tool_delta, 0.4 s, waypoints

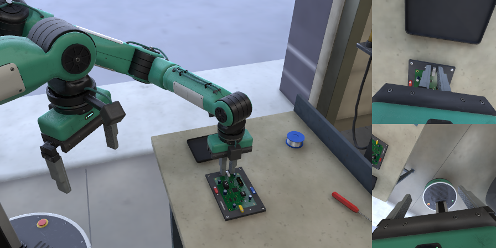R -169 408 429, 0 100 0, -49 0 -87, 110. L 109 691 691, 0 100 0, 96 0 27, 16. Camera 1532, -1 61 79, 100 1 0

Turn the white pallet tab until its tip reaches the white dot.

R500500500500500500500 L501500499500500500484
